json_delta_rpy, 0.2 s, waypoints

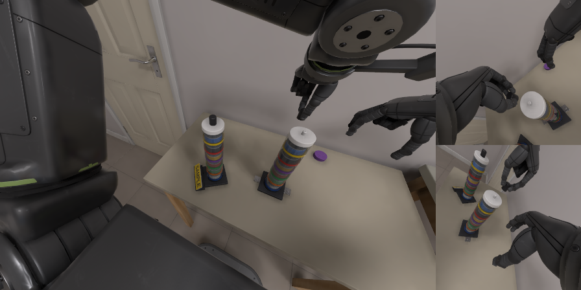R 441 -161 272, 1 0 -100, 50 87 1, 66, tips 13 0 104, 20 78 105, 5 79 106, -8 34 55, -18 33 50. L 436 -20 304, 1 0 -100, -100 -1 -1, 10, tips 12 -26 104, 20 -48 105, 5 -50 105, -9 -35 47, -18 -35 43. Base. Camera 122 33 489, 59 29 -75, 44 -90 0

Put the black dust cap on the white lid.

{"right": {"position": {"x": 0.4, "y": 0.1, "z": -0.1}, "thumb": {"thumb_x": 0.1, "thumb_y": 0.0, "thumb_z": 0.0}, "index": {"index_x": -0.1, "index_y": -0.2, "index_z": 0.0}, "middle": {"middle_x": 0.0, "middle_y": -0.2, "middle_z": 0.0}, "ring": {"ring_x": 0.0, "ring_y": 0.0, "ring_z": 0.1}, "little": {"little_x": 0.2, "little_y": 0.0, "little_z": 0.1}}, "left": {"position": {"x": -16.5, "y": -17.8, "z": -2.6}, "rotation": {"roll": -0.1, "pitch": 0.3, "yaw": -0.1}, "grip": 0.00, "thumb": {"thumb_x": 1.1, "thumb_y": -12.7, "thumb_z": -3.9}, "index": {"index_x": -1.5, "index_y": 5.7, "index_z": -2.2}, "middle": {"middle_x": -0.2, "middle_y": 6.3, "middle_z": -3.2}, "ring": {"ring_x": -0.2, "ring_y": -0.1, "ring_z": -0.3}, "little": {"little_x": 0.3, "little_y": -0.1, "little_z": 0.1}}, "base": {"forward": -0.1, "left": 0.0, "turn_left": 0.0}}
